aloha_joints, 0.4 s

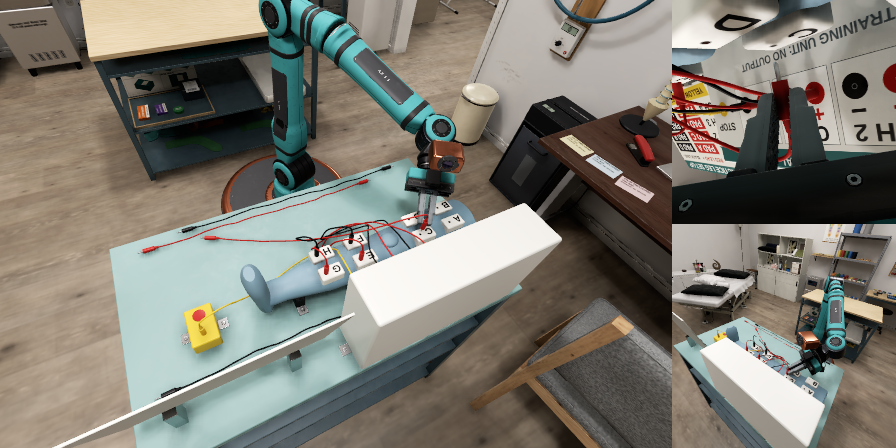R joints -5 -6 115 -71 54 95, 700 -114 1002, 54 -72 -44, 80 60 -1, 10. Base. Camera 899 -668 1651, -40 47 -79, 69 72 7
[-0.089, -0.101, 2.001, -1.247, 0.938, 1.659, 0.09, 0.000, 0.000, 0.000]

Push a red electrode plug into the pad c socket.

[-0.089, -0.097, 2.007, -1.254, 0.935, 1.671, 0.00, 0.000, 0.000, 0.000]
